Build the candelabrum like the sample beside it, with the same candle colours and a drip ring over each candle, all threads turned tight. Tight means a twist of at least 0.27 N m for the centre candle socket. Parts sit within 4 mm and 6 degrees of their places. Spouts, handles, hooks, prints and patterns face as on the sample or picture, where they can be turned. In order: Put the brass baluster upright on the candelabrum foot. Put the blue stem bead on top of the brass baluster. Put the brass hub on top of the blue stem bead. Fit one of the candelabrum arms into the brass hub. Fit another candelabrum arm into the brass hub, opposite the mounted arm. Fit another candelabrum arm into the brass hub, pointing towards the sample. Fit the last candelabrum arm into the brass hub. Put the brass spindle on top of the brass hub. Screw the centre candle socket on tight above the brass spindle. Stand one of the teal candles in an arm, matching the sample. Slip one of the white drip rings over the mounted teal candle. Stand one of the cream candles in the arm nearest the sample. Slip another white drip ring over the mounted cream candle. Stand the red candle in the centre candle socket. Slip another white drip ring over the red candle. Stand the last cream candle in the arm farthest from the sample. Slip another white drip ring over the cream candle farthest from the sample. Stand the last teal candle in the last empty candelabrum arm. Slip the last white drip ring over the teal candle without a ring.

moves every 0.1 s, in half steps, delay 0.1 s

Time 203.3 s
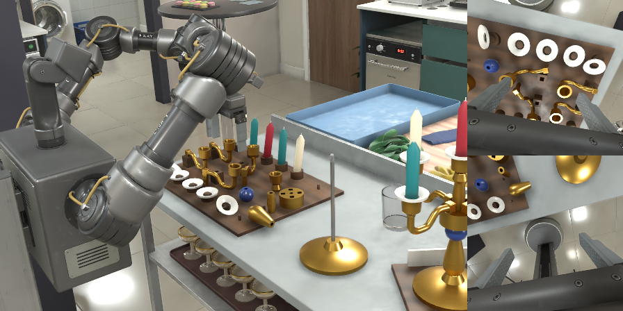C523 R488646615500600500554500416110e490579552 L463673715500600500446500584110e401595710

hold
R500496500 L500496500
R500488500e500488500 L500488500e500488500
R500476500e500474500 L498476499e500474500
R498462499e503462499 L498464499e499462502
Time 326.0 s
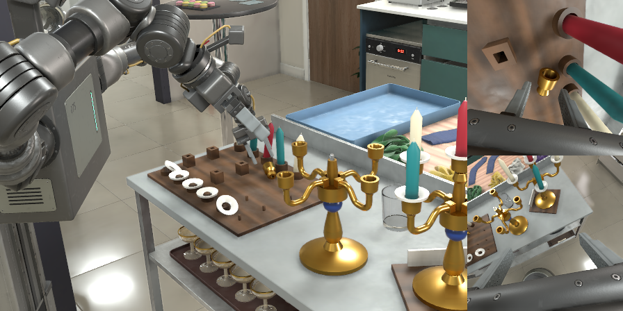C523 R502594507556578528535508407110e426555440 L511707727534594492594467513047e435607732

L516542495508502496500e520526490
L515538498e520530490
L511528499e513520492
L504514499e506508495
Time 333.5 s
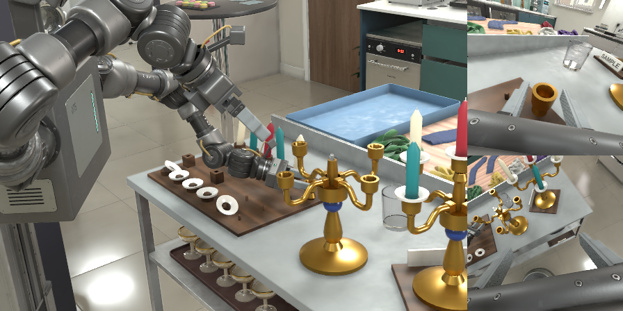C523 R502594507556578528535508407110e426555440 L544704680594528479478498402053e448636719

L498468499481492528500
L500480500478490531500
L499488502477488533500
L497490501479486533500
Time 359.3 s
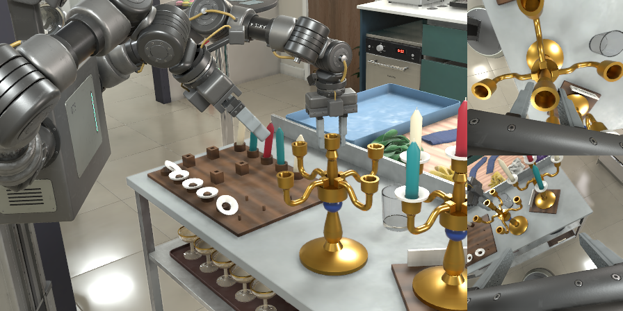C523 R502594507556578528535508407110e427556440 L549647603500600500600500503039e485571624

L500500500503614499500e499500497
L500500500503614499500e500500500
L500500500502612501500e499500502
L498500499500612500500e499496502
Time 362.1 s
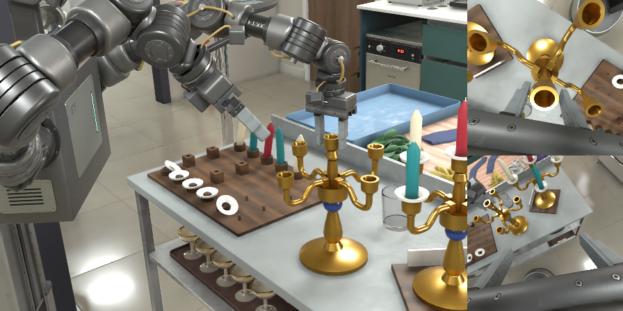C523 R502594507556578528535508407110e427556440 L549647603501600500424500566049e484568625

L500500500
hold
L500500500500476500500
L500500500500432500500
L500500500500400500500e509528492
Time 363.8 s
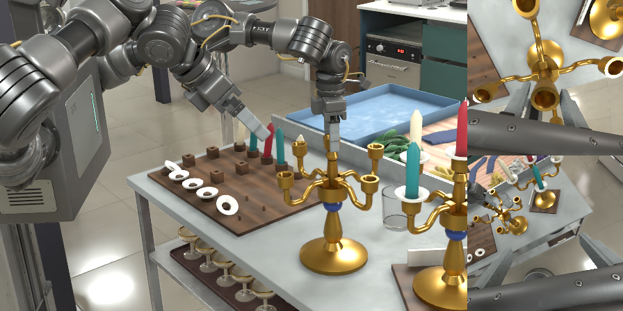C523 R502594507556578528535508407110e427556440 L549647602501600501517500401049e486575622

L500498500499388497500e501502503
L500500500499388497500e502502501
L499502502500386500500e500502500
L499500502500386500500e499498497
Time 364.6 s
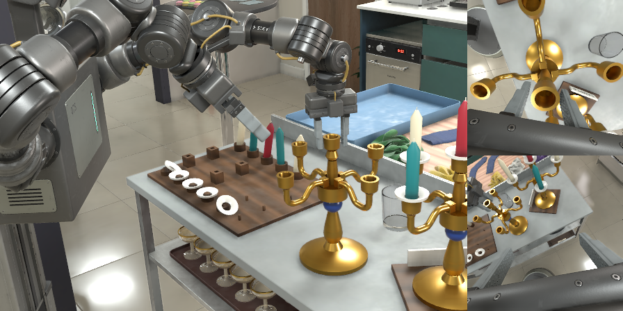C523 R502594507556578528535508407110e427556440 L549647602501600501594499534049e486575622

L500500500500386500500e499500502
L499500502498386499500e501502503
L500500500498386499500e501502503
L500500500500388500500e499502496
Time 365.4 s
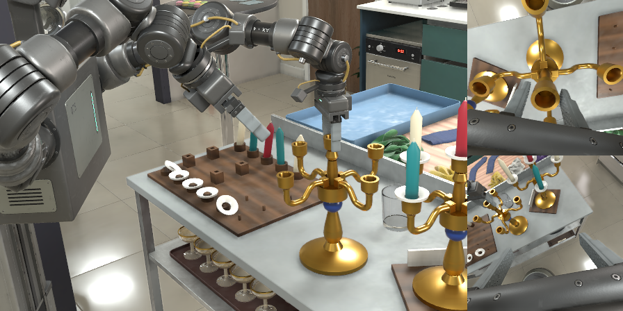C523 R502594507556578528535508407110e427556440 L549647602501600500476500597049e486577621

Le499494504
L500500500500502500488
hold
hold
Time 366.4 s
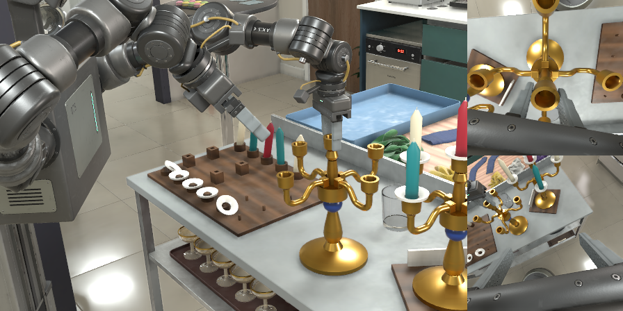C523 R502594507556578528535508407110e427556440 L549647602501600500470500596039e486576622

L500500500500590500500
L499500502502612501500
L499500502502616501500e496482507
L499500502502616501504e497492501
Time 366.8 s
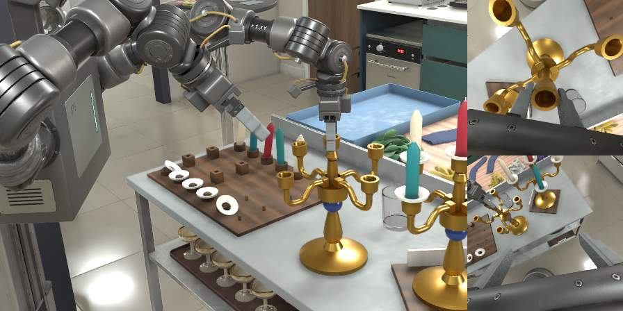C523 R502594507556578528535508407110e427556440 L549647602501600500531500595039e486573624

L499500502502614501500e499500497
L499500502502612501500e499500496
L499500502503614499500e500498494
L499500502503614499500e499500496
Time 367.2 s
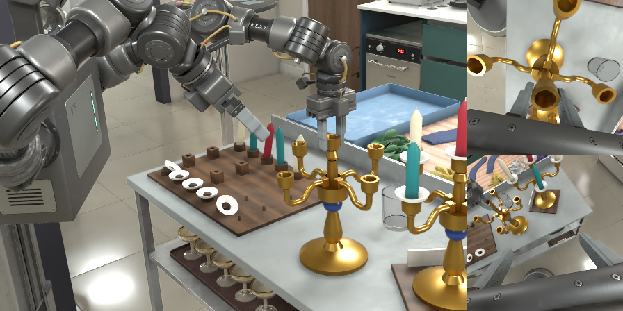C523 R502594507556578528535508407110e427556440 L549647602500600500591500542039e485572624

L499500502503614499500e499502496
L499500502503614499500e500500500
L499500502502614501500e499500502
L499500502502616501500e499500502
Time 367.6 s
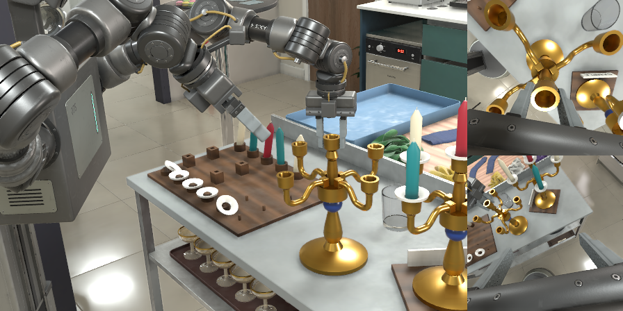C523 R502594507556578528535508407110e427556440 L549647602500600500593500462039e485572624

L499500502502616501500e499500496
L499500502502614501500e500502500
L499500502502614501500e498498499
L499500502502614501500e499500497
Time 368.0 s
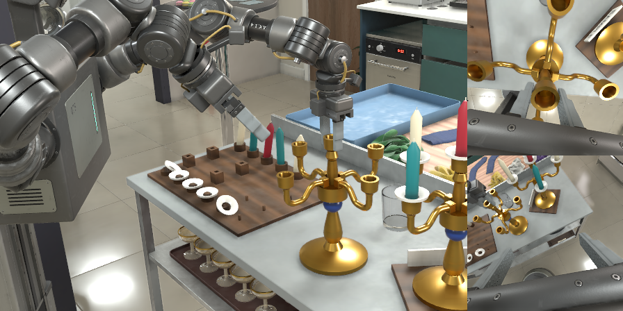C523 R502594507556578528535508407110e427556440 L549647602501600500535500406039e485572625

L499500502502614501500e499500496
L499500502503614499500e501500496
L499500502503614499500e501500498
L499500502503614499500e499498496
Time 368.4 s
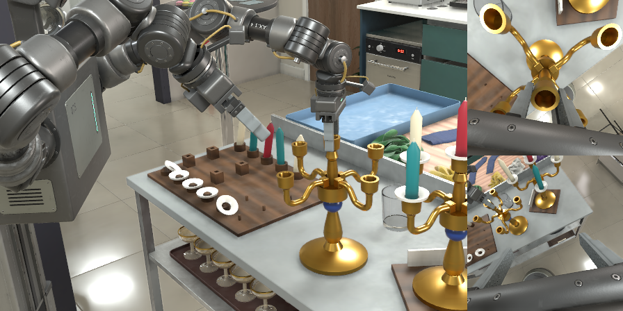C523 R502594507556578528535508407110e427556440 L549647602500600500455500411039e485571625

L499500502503612499500e499498496
L499500502503616499500e499498496
L500500500503614499500e499498497
L500500500503616499500e499498497
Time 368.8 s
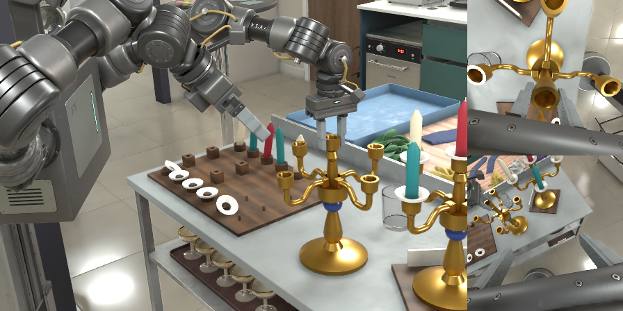C523 R502594507556578528535508407110e427556440 L549647602500600500404500473039e485572625

L500500500503614499500e496490501
L500500500501614498500
L500500500501606498510
L500500500500570500500
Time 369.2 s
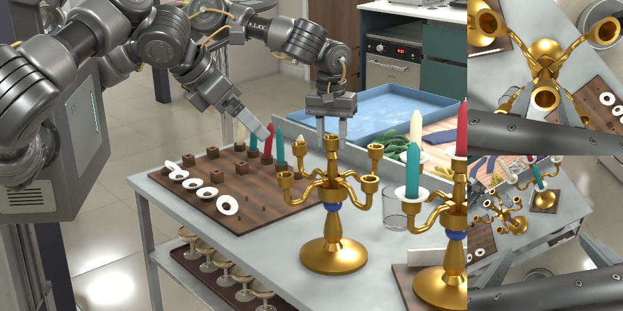C523 R502594507556578528535508407110e427556440 L549647602500600500414500551039e485569625

hold
hold
hold
hold
L499498502501454498500
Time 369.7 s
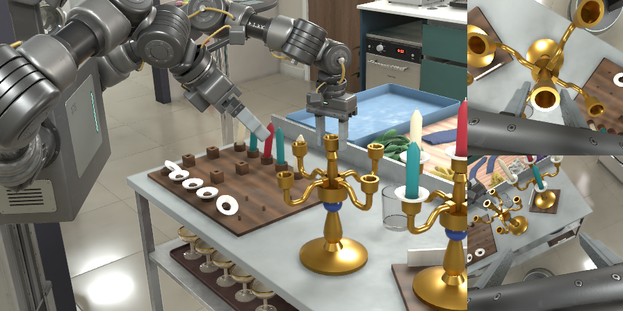C523 R502594507556578528535508407110e427556440 L549647602500600500426500568049e484568625

L499498502501408498500
L500500500498388499500e511534491
L501502498498388499500
L498502499500386500500e506526487
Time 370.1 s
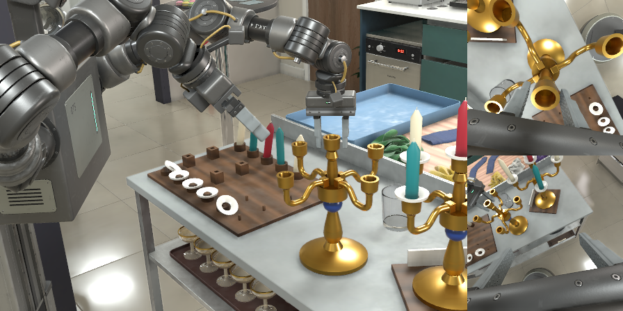C523 R502594507556578528535508407110e427556440 L549647602501600500401501512049e485572624

L497500501500386500500e502510492
L499498502500386500500e500502500
L499500502498386499500e501502498
L500500500498386499500e500500500
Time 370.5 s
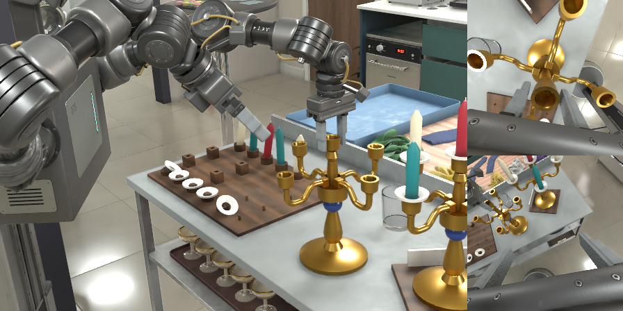C523 R502594507556578528535508407110e427556440 L549647603501600501423501436049e486575623

L500500500500386500500e499500502
L500498500500386500500e499498497
L500500500500386500500e500500500
L500500500501386498500e500500500
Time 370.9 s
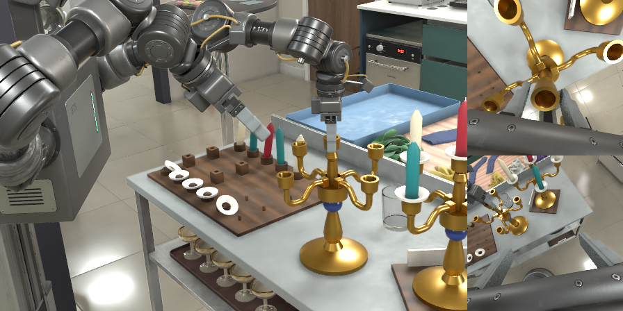C523 R502594507556578528535508407110e427556440 L549647602500600500495500400049e486575622

L499500502501386498500e501502498
L497500501498386499500e501502498
L500500500498386499500e500500500
L500500500498386499500e500498500
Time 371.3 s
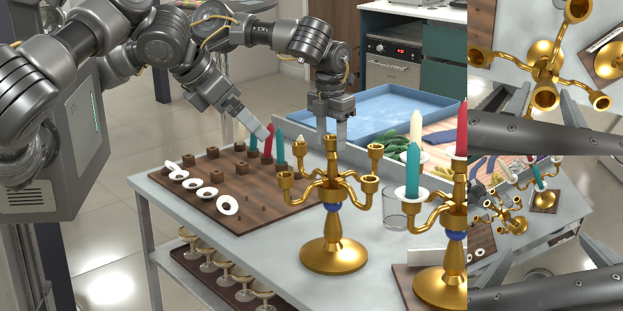C523 R502594507556578528535508407110e427556440 L549647603501600501570500429049e486576622

L500500500500386500500e498496499
L498500499500386500500e499502502
L498498499500386500500e499502502
L500498500498386499500e501502498
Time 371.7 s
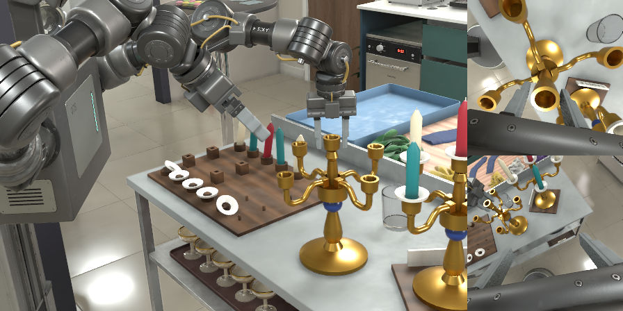C523 R502594507556578528535508407110e427556440 L549647602501600501600499503049e486575622

L499500502498388499500e502504501
L499502502500386500500e500500500
L499500502500384500500e499498502
L500498500500386500500e499500502
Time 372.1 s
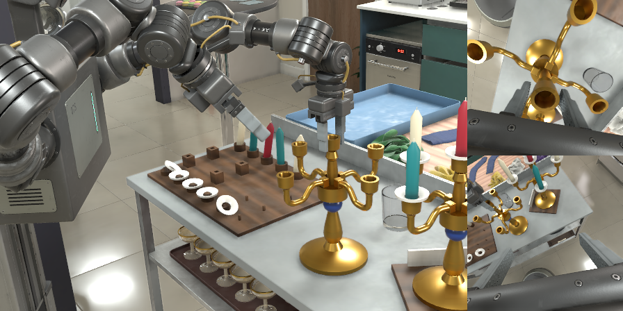C523 R502594507556578528535508407110e427556440 L549647603500600501566499575049e486576622

L500500500498388499500e501502503
L500500500498386499500e501504496
L500500500500392500500e501506498
L500500500500430500500
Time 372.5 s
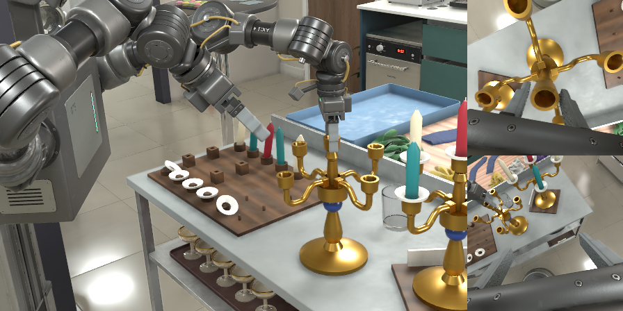C523 R502594507556578528535508407110e427556440 L549647602500600500491500600049e486576622

hold
hold
L498500499500500500488
hold
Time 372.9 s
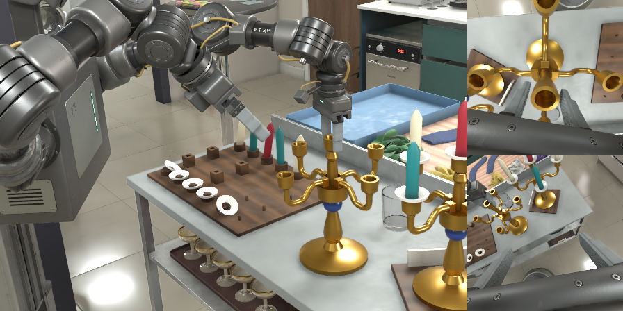C523 R502594507556578528535508407110e427556440 L549647602500600500470500595049e486577621

hold
hold
hold
hold
L500500500500546500492
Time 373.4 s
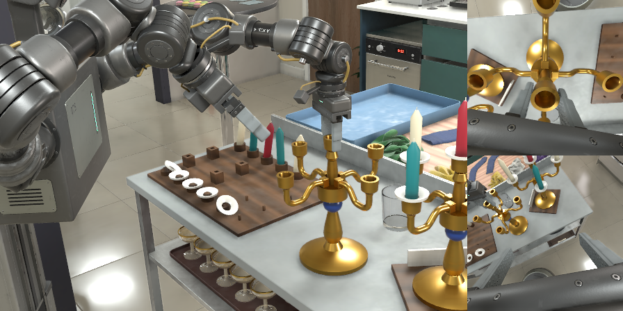C523 R502594507556578528535508407110e427556440 L549647602500600500470500595040e486577621

L500500500500592500500
L500500500500614500500
L499500502502614501500e495482509
L500500500502614501500e497492503
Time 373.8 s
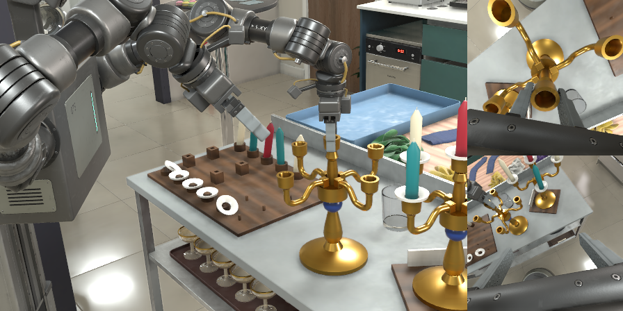C523 R502594507556578528535508407110e427556440 L549647602500600500541500591039e485572624

L500500500502612501500e499500496
L500500500502614501500e499502496
L500500500502616501500e500504500
L500500500502616501500e499502502
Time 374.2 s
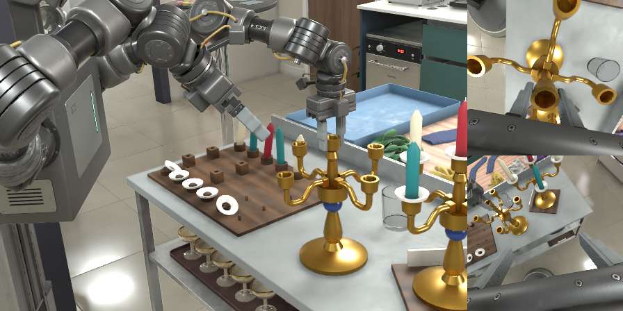C523 R502594507556578528535508407110e427556440 L549647603500600500591500542039e485572624

L500500500502614501500e499502502
L500500500502612501500e499502502
L500500500502614501500e498498499
L500500500502614501500e499498497
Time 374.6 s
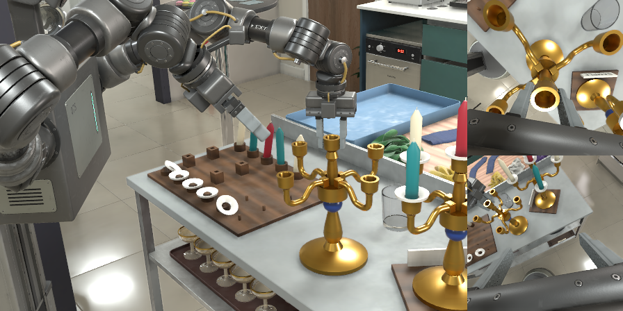C523 R502594507556578528535508407110e427556440 L549647603501600500592500462039e485572624

L500500500502614501500e501502498
L500500500502614501500e501502498
L498500499502614501500e499500497
L497500501502614501500e501504498
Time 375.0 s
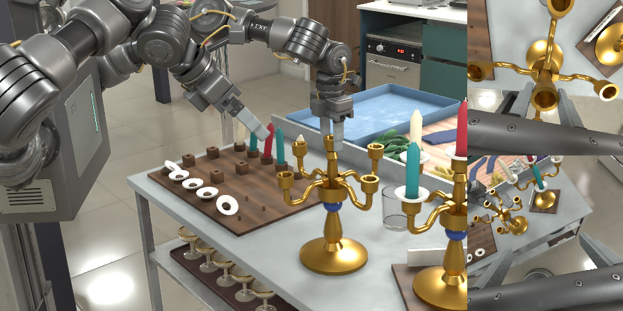C523 R502594507556578528535508407110e427556440 L549647602501600500535500406039e486572625

L497500501502616501500e499500496
L499500502502614501500e499498496
L499500502503614499500e499500496
L499500502503614499500e501504496
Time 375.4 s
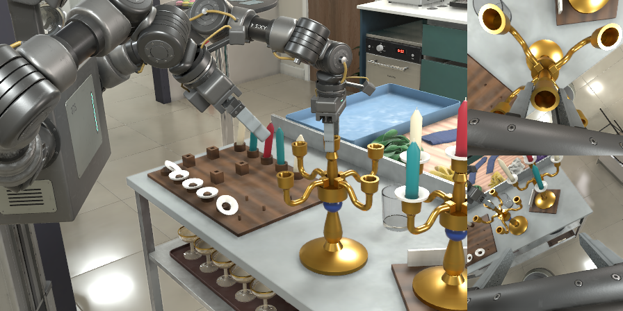C523 R502594507556578528535508407110e427556440 L549647602500600499455500411039e485572625

L499500502503614499500e499498496
L499500502503616499500e498496499
L499500502503614499500e498496499
L499500502503614499500e498496499
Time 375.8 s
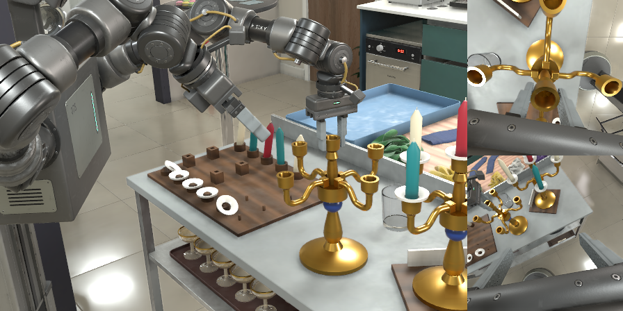C523 R502594507556578528535508407110e427556440 L549647602500600500404500473039e485572624

L499500502501612498500e499492504
L500500500501614498500
L499500502501606498510
L499500502500568500509
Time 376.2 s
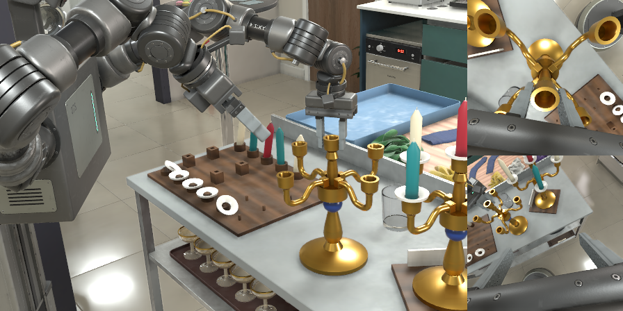C523 R502594507556578528535508407110e427556440 L549648602500600501415500552039e485570625

L499498502500526500500
hold
L503500499
hold
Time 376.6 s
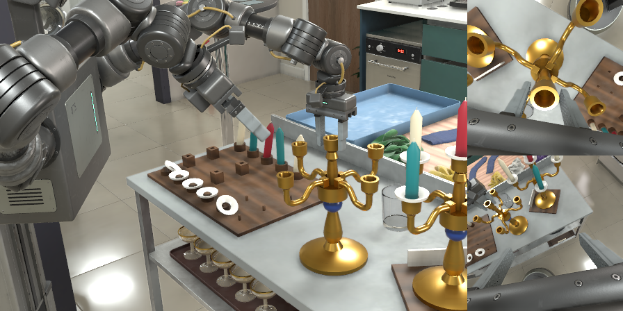C523 R502594507556578528535508407110e427556440 L549647603500600501427500569048e484568625

hold
hold
L499498502498454499500
L499500502498408499500
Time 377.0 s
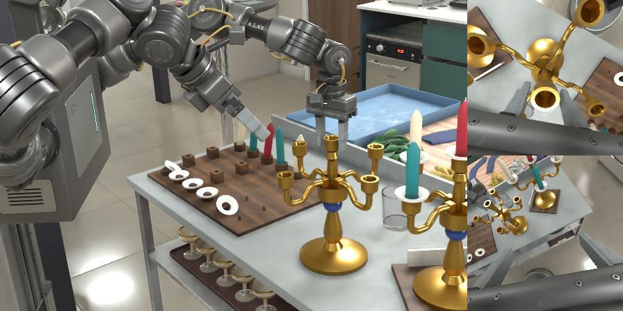C523 R502594507556578528535508407110e427556440 L549647602501600501425500566048e484569625

L500500500498388499500e511532491
L500500500500386500500
L498500499500386500500e505526483
L498502499500386500500e502512492
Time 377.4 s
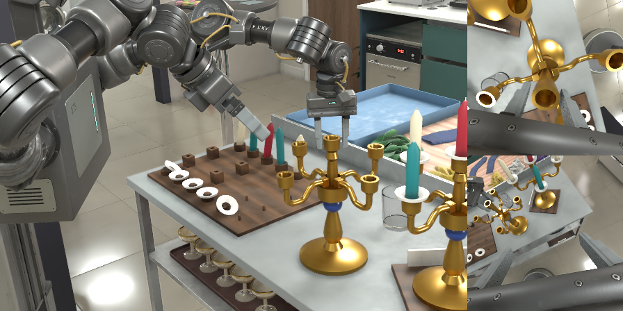C523 R502594507556578528535508407110e427556440 L549647603501600500400501492048e486574624

L498500499500386500500e500504500
L499500502500386500500e500500500
L499500502500388500500e499498497
L499500502501386498500e500500500
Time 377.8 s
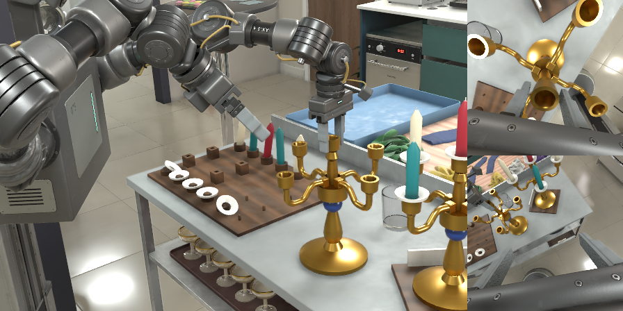C523 R502594507556578528535508407110e427556440 L549647602500600500438501422048e486576623

L500500500501386498500e500502500
L500500500498386499500e501502498
L500500500498386499500e500500500
L500498500498386499500e500498500
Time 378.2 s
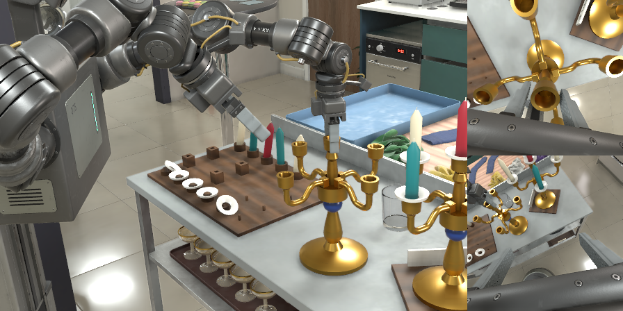C523 R502594507556578528535508407110e427556440 L549648602501600501515500401048e486576622

L499498502500386500500e498494499
L499500502500386500500e500500500
L500500500500386500500e501504498
L500500500499386497500e502504501
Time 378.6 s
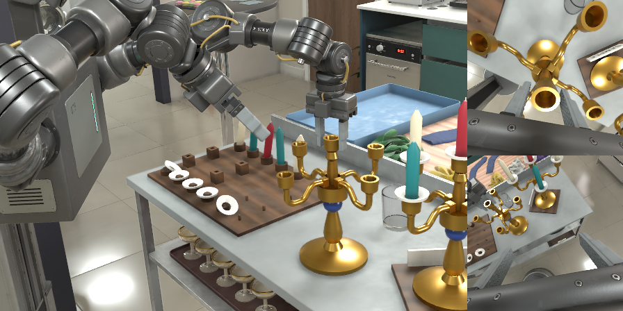C523 R502594507556578528535508407110e427556440 L549647603500600501583500444048e486575622

L498500499500386500500e499500502
L498500499500386500500e499500497
L499498502500386500500e499500502
L499500502498384499500e501500503
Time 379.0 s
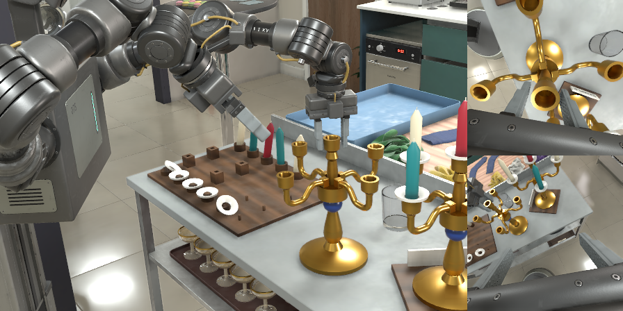C523 R502594507556578528535508407110e427556440 L549647602501600501594499533048e486576622

L500500500498386499500e500498500
L500500500500388500500e499500502
L500500500500386500500e499500502
L500500500500384500500e500502500
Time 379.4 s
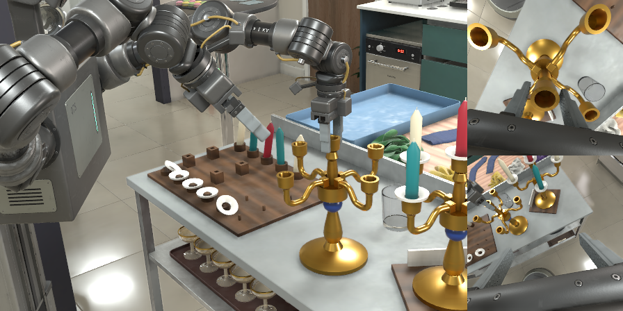C523 R502594507556578528535508407110e427556440 L549647603500600501540499592048e486576622

L500500500498386499500e502506501
L500500500499394497500
L499500502500432500500e502510494
hold
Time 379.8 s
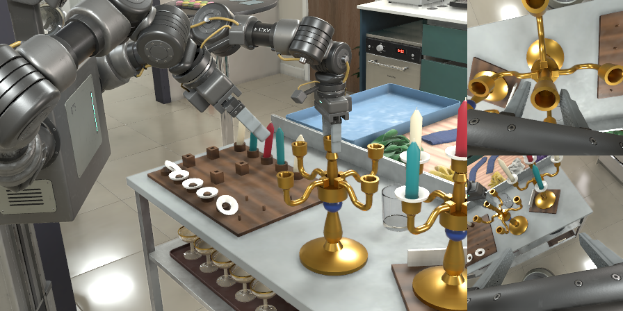C523 R502594507556578528535508407110e427556440 L549648602501600500475500597048e487577622

L500498500500496500500
L498498499500500500488
hold
L500500500
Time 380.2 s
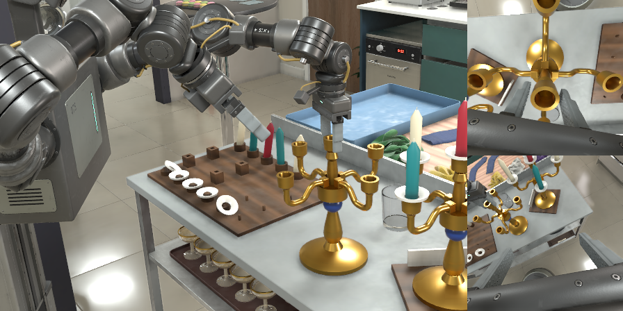C523 R502594507556578528535508407110e427556440 L549647603500600500470500595048e487577621

hold
hold
hold
L500500500500546500500
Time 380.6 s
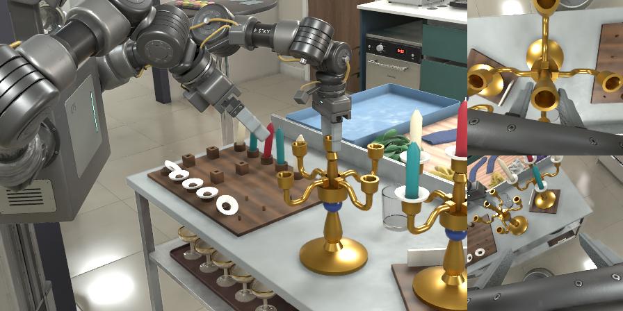C523 R502594507556578528535508407110e427556440 L549647602500600500470500595040e487577621

L500500500500592500500
L500500500500614500500
L499500502500616500500e496482511
L499500502502616501500e499494504
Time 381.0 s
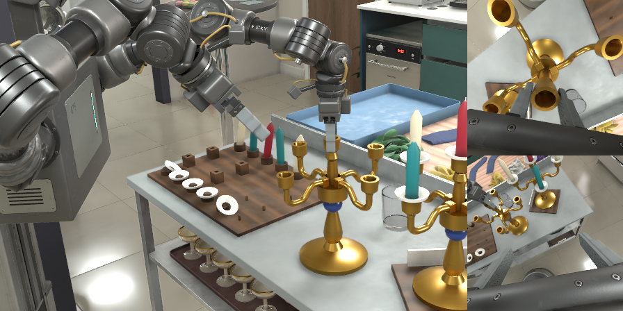C523 R502594507556578528535508407110e427556440 L549647602501600500531500595040e486573624

L500500500502616501492e498498499
L500500500502616501500e499498497
L500502500500612500500
L500500500500574500500e499496502
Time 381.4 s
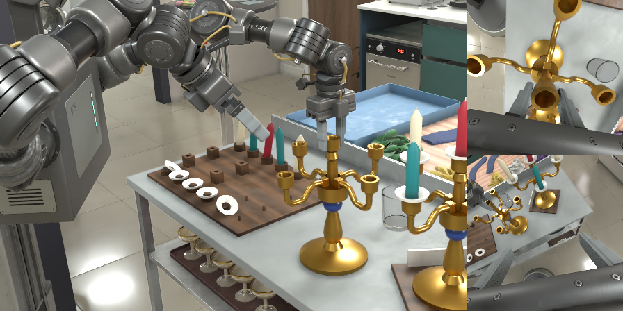C523 R502594507556578528535508407110e427556440 L549647603501600501590499543040e486572624

L500502500500532500500
hold
hold
L501500498500506500504
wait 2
